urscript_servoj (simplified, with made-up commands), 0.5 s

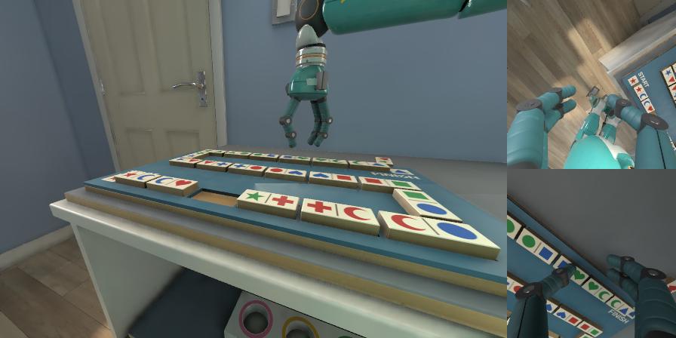R joints 119 45 -72 79 -87 95 -59, 587 -69 75, 1 -1 -100, 49 -87 1, 44, tips 0 -31 145, 12 30 147, -12 30 147. L joints 144 118 -82 124 -63 109 -14, 345 391 217, 0 0 -100, 60 -80 -1, 45, tips 0 31 145, 12 -30 147, -12 -30 147. Torso joints 320. Base. Head 6 17. Camera 180 9 126, 95 10 -30, 10 -99 0
right: servoj([2.0833, 0.7938, -1.2545, 1.3856, -1.5261, 1.6495, -1.0261])
right: rq_move(167)
right: set_thumb([0.000, -0.031, 0.145])
right: set_index([0.012, 0.030, 0.147])
right: set_middle([-0.012, 0.030, 0.147])
left: servoj([2.5144, 2.0672, -1.4386, 2.1582, -1.0980, 1.9080, -0.2393])
left: rq_move(165)
left: set_thumb([0.000, 0.031, 0.145])
left: set_index([0.012, -0.030, 0.147])
left: set_middle([-0.012, -0.030, 0.147])
set_torso([0.320])
set_base([0.000, 0.000, 0.0000])
set_head([0.1001, 0.3008])

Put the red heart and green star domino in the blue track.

right: servoj([1.9880, 1.1400, -1.2456, 1.5156, -1.4856, 1.6283, -0.4598])
right: rq_move(166)
right: set_thumb([0.000, -0.032, 0.145])
right: set_index([0.012, 0.030, 0.146])
right: set_middle([-0.012, 0.031, 0.147])
left: servoj([2.5097, 2.0677, -1.4434, 2.1614, -1.1018, 1.9022, -0.2405])
left: rq_move(164)
left: set_thumb([0.000, 0.032, 0.145])
left: set_index([0.012, -0.031, 0.147])
set_torso([0.322])
set_base([0.000, 0.000, 0.0001])
set_head([0.0984, 0.3012])
